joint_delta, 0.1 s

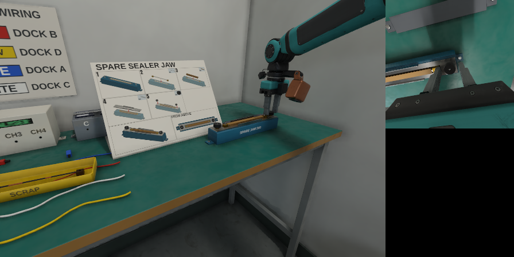R joints 20 1 108 0 71 165, 618 -209 70, 0 0 -100, -9 -100 0, 42. Camera 230 461 278, 76 -54 -37, -58 -81 -1

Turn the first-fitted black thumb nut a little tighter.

R500497490500513500500
